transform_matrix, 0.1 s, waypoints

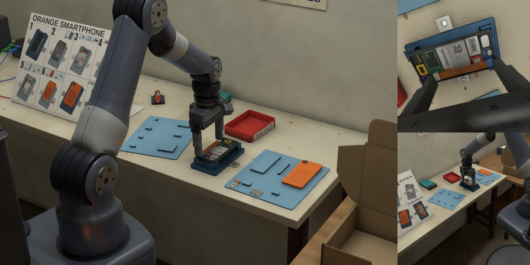R 526 106 50, 1 -1 -100, -98 -20 0, 91. Camera -561 -1029 963, 59 64 -49, 72 -69 -4
matrix: 0.199 -0.980 0.006 0.526 -0.980 -0.199 -0.008 0.106 0.009 -0.004 -1.000 0.050; gripper: 0.091

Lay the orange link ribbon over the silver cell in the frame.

matrix: 0.195 -0.981 0.010 0.527 -0.981 -0.195 -0.013 0.106 0.014 -0.007 -1.000 0.051; gripper: 0.095
